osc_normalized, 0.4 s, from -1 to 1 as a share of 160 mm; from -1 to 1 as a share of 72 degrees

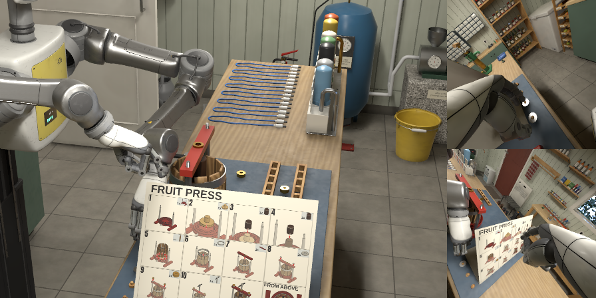R 476 -399 370, 0 0 -100, 91 42 0, 0, tips 27 85 102, 31 118 131, 5 43 69, -11 41 63. L 431 -188 102, -1 1 -100, 5 100 1, 50, tips 13 -18 134, 26 -84 135, 7 -84 135, -11 -44 72. Base. Camera 898 -1660 1110, -15 88 -45, 98 18 2

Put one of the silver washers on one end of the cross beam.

[0.000, 0.000, 0.000, 0.000, 0.000, 0.000, 1.00, 0.000, 0.000, 0.000, 0.000, 0.000, 0.000, 0.000, 0.000, 0.000, 0.000, 0.000, 0.000, 0.027, -0.071, -0.259, -0.001, 0.000, 0.095, 0.04, 0.000, 0.000, 0.000, 0.000, 0.000, 0.000, 0.000, 0.000, 0.000, 0.000, 0.000, 0.000, 0.000, 0.000, 0.000]
